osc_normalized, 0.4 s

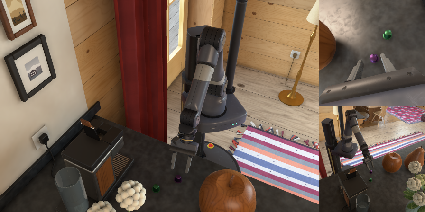R 445 -330 66, 45 -33 -83, -58 -82 0, 52. Camera 1205 -635 1177, -71 20 -68, 29 96 -1

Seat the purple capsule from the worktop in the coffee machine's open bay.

[0.010, 0.009, -0.002, 0.000, 0.000, 0.000, 0.06]
